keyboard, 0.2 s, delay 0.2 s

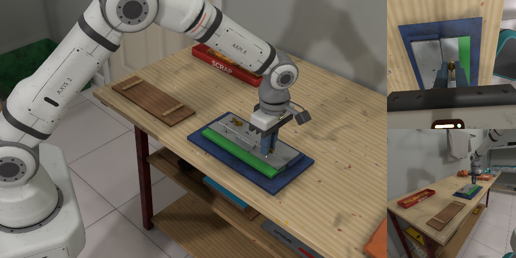R 189 759 897, 0 100 0, -72 0 -70, 13. Base. Camera 1586, 0 62 79, 100 -1 0

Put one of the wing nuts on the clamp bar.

> f3 w1 x12
